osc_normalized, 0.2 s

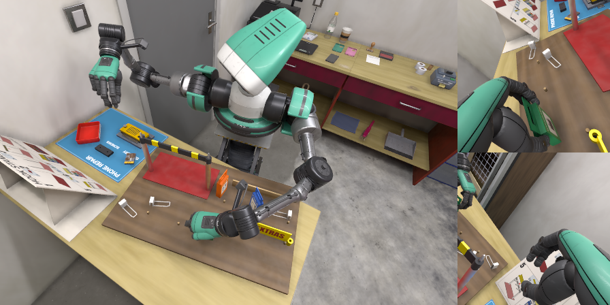R 381 -385 322, 33 11 -94, 89 31 34, 30, tips 14 25 124, 24 69 125, 6 70 125, -10 40 66, -22 39 59. L 589 10 106, -18 -3 -98, -16 99 -1, 47, tips 15 -14 124, 24 -76 125, 6 -76 126, -10 -42 56, -22 -42 51. Base. Camera 869 113 808, -64 -14 -75, -30 95 8

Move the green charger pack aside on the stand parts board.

[0.000, 0.000, 0.000, 0.000, 0.000, 0.000, 0.38, 0.000, 0.000, 0.000, 0.000, 0.000, 0.000, 0.000, 0.000, 0.000, 0.000, 0.000, 0.000, 0.000, 0.000, 0.000, -0.001, -0.001, -0.027, 0.010, -0.013, 0.000, 0.33, 0.000, 0.000, 0.000, 0.000, 0.000, 0.000, 0.000, 0.000, 0.000, 0.000, 0.000, 0.000, 0.000, 0.000, 0.000, 0.000, 0.000, 0.000]
